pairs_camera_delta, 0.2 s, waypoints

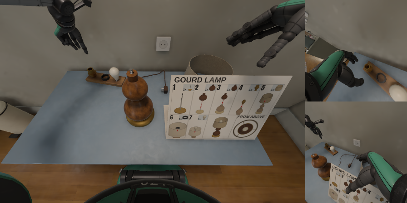R 241 -137 264, -57 55 62, -17 -81 56, 96, tips 15 -12 123, 21 106 124, 4 106 125, -13 107 122, -28 104 102. L -362 -268 515, 2 54 84, 82 47 -32, 60, tips 15 -9 125, 24 -84 126, 6 -84 126, -10 -40 66, -22 -39 60. Base. Head 0 45. Camera 506, 0 -56 -83

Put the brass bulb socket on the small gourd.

R: position x=+0 y=-1 z=+2 rotation rx=+0.1 ry=+0.0 rz=+0.0 thumb thumb_x=+0 thumb_y=+0 thumb_z=+0 | L: position x=-40 y=+17 z=+61 rotation rx=-0.8 ry=+4.9 rz=+9.0 grip=+1 thumb thumb_x=+0 thumb_y=+0 thumb_z=+0 index index_x=+0 index_y=+0 index_z=+0 middle middle_x=+0 middle_y=+0 middle_z=+0 ring ring_x=+0 ring_y=+0 ring_z=+0 little little_x=+0 little_y=+0 little_z=+0 | base forward=+0 left=+0 turn_left=+0.0
